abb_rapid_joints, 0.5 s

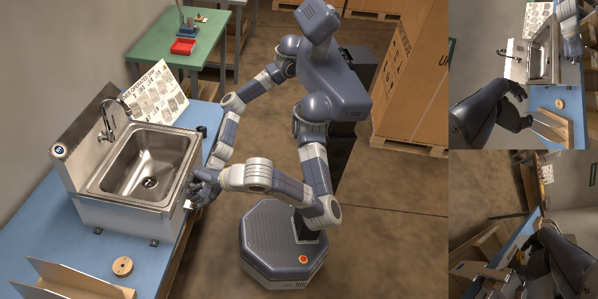R joints -14 52 -76 66 21 -44 -9, 481 232 835, 57 -3 -82, 5 100 0, 16, tips 15 25 124, 15 68 126, 7 43 74, -10 40 66, -21 39 60. L joints 85 77 -42 85 99 -89 -74, 457 476 1173, 54 20 -82, -47 88 -10, 37, tips 15 -21 124, 24 -73 125, 6 -73 125, -10 -41 66, -22 -39 60. Torso joints 591. Base. Camera 410 1069 1927, -4 -72 -69, -100 3 2
T_ROB_R: MoveAbsJ [-14.0,52.1,-75.6,65.9,20.5,-43.8,-9.2], vmax, fine, tool0;
T_ROB_R: g_MoveTo 15.7;
T_ROB_R: Set_thumb [14.7,24.7,124.0];
T_ROB_R: Set_index [15.1,67.7,125.5];
T_ROB_R: Set_middle [6.6,43.1,74.2];
T_ROB_R: Set_ring [-10.0,40.1,65.6];
T_ROB_R: Set_little [-21.0,39.4,59.6];
T_ROB_L: MoveAbsJ [85.0,76.6,-42.5,84.9,99.1,-89.2,-74.5], vmax, fine, tool0;
T_ROB_L: g_MoveTo 37.3;
T_ROB_L: Set_thumb [15.3,-20.6,124.0];
T_ROB_L: Set_index [23.9,-72.9,125.2];
T_ROB_L: Set_middle [6.3,-72.8,125.0];
T_ROB_L: Set_ring [-10.1,-40.6,66.3];
T_ROB_L: Set_little [-21.6,-38.8,59.7];
Set_torso [590.9];
Set_base [0.0,0.0,0.0];

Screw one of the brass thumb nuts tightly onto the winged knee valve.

T_ROB_R: MoveAbsJ [-12.5,53.3,-76.9,65.6,26.4,-41.1,-15.5], vmax, fine, tool0;
T_ROB_R: g_MoveTo 11.5;
T_ROB_R: Set_thumb [15.2,26.5,123.6];
T_ROB_R: Set_index [15.6,58.2,124.7];
T_ROB_R: Set_middle [6.6,43.1,74.3];
T_ROB_R: Set_ring [-10.0,40.2,65.3];
T_ROB_R: Set_little [-20.7,39.5,59.6];
T_ROB_L: g_MoveTo 37.2;
T_ROB_L: Set_thumb [15.5,-20.1,124.1];
T_ROB_L: Set_index [24.5,-73.2,125.1];
T_ROB_L: Set_middle [6.3,-72.9,124.9];
T_ROB_L: Set_ring [-10.2,-40.7,66.1];
T_ROB_L: Set_little [-21.4,-38.7,59.8];
Set_base [-0.1,0.1,0.0];
